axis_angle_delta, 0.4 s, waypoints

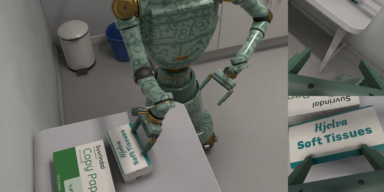R 541 -302 86, 8 -54 -84, -99 -14 0, 110. L 306 94 -7, 35 -80 -49, -87 -47 15, 110. Camera 1382 -396 1228, -68 11 -72, 23 97 -7

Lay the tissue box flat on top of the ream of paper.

right position: 6.0 -1.3 -0.4; rotation: 0.13 -0.04 -0.99 4.5
left position: 0.1 0.0 0.0; rotation: 0.26 0.94 -0.21 0.1
